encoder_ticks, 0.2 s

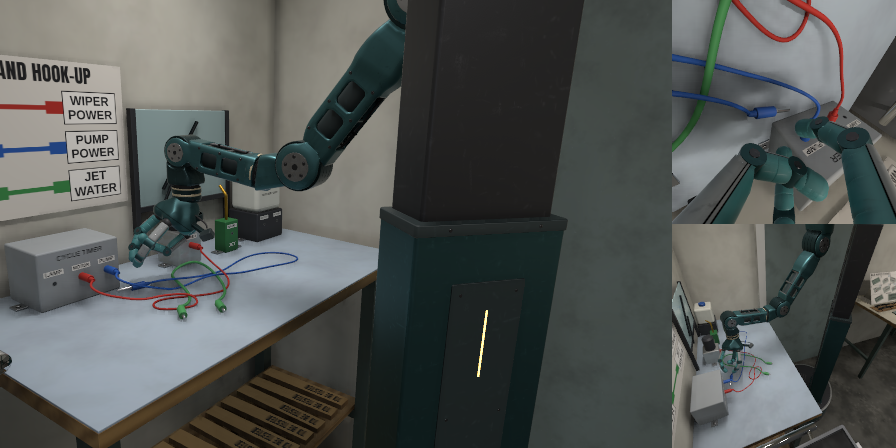R joints -52 29 70 0 -99 -52, 342 453 62, -15 63 -76, -17 74 64, 32, tips 0 29 106, 19 11 152, -19 11 153. Torso joints 726. Base. Camera -666 398 391, 91 -33 -24, -33 -94 5
1460,2377,2843,2051,923,1461,32,0,29,106,19,11,152,-19,11,153,726,0,0,2048

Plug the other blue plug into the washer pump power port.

1479,2408,2764,2049,973,1340,32,0,29,106,20,11,151,-19,10,153,726,0,0,2048
